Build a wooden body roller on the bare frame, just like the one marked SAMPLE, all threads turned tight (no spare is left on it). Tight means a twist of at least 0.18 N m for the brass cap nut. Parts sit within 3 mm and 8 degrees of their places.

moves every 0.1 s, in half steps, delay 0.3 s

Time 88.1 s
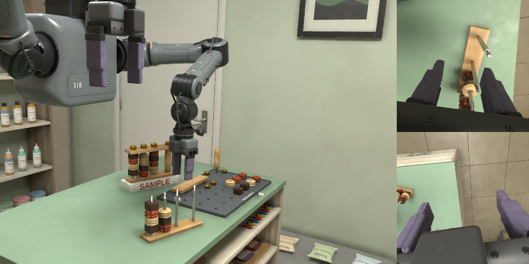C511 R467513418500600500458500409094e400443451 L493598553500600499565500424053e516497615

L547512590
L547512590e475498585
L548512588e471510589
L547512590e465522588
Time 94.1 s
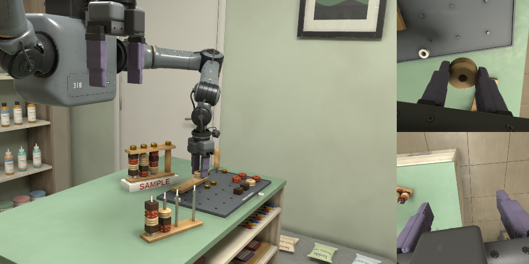C511 R467513418500600500458500409094e400443452 L505605578500600500565500424038e513506644

L451476410e497480394
L449478408e488470389
L449480408e480470390
L451486408
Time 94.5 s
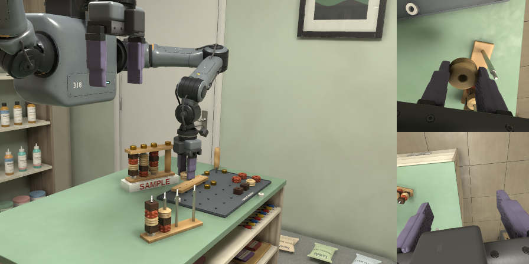C511 R467513418500600500458500409094e400443451 L495601559500600500565500424038e517502619

L452494414
L462498432
L475500454e475492448
L487502476e486486472
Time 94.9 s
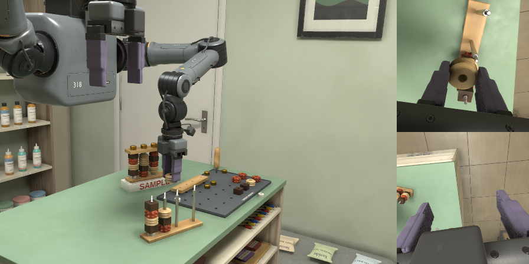C511 R467512418500600500458500409094e400443451 L483596539500600500565500424038e513497595

hold
hold
hold
L514508512
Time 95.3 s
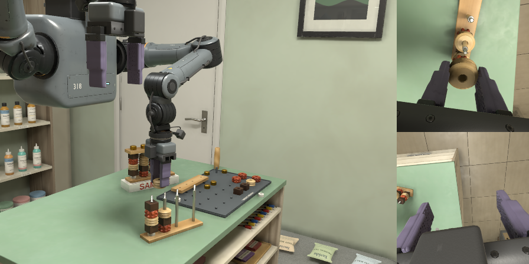C511 R467513418500600500458500409094e400444452 L476596525500600500565500424038e508497583

L525516522
L519526519
L507530507
L502532500
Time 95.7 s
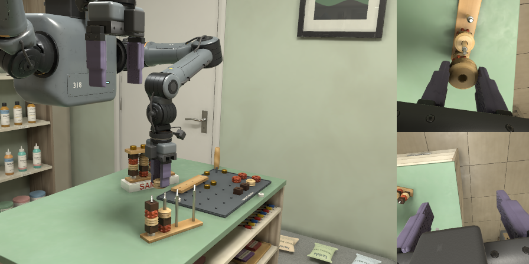C511 R467513418500600500458500409094e400443451 L477597526500600500565500424038e509497585

L502532500
L500536502
L500540500
L500542500
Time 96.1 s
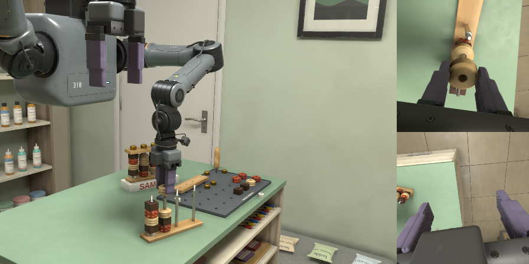C511 R467513418500600500458500409094e400443451 L480603528500600500565500424038e510501587

L500538500500500500512
L500524500
hold
L500500500
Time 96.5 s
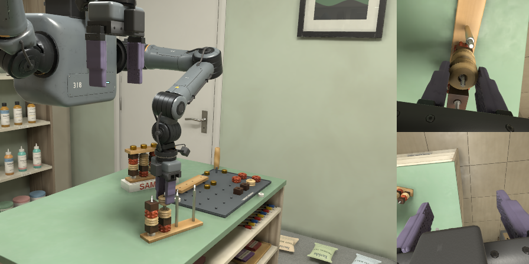C511 R467513418500600500458500409094e400443451 L480612528500600500565500424038e509507585

hold
hold
L500474500e502478500
L500444502e505458507
L502422510e507448519
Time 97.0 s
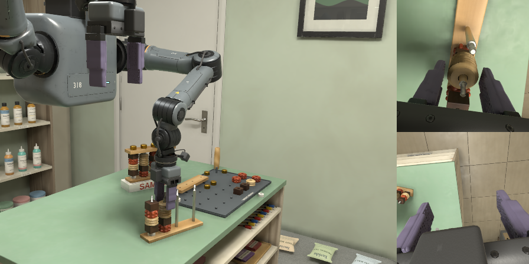C511 R467513418500600500458500409094e400443451 L480615528500600500565500424050e509509585

L503420523500500500483e511450532
L506456555e518468553
L509496588
L509520600
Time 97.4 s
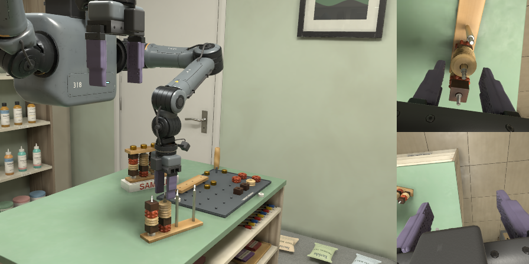C511 R467512418500600500458500409094e399443451 L479606529500600500565500424050e510501587

L507530602
L509530600
L511528601e507510588
L509528600e502510593
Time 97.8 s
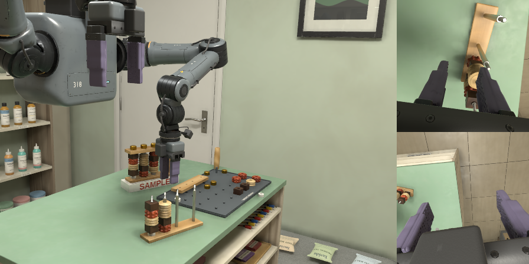C511 R467513418500600500458500409094e399443451 L481600546500600499565499424035e515498603

L510530598e498514597
L510536597e491518600
L509544590e480544608
L505558576e476556592
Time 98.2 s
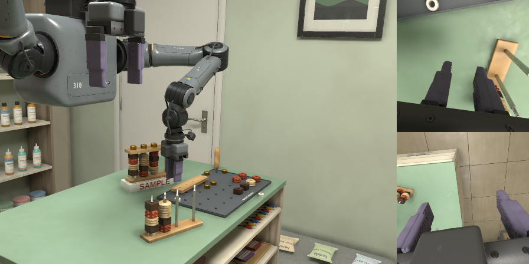C511 R467513418500600500458500409094e400444451 L484607568500600500565500424033e517501623

L506568557e473560571
L505562531e480552539
L502548514
L502526502
